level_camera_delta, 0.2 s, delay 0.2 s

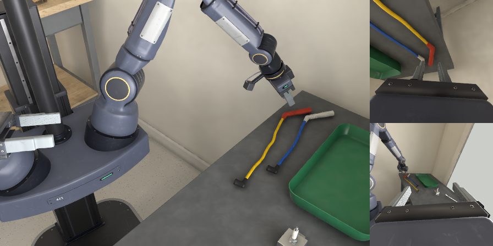R -252 440 507, 98 7 21, 22 -33 -92, 110. L 321 706 953, 48 87 13, -26 0 97, 33. Camera 1634, -1 65 76, 100 1 0

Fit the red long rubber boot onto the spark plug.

R500500500 L506517502500501500500
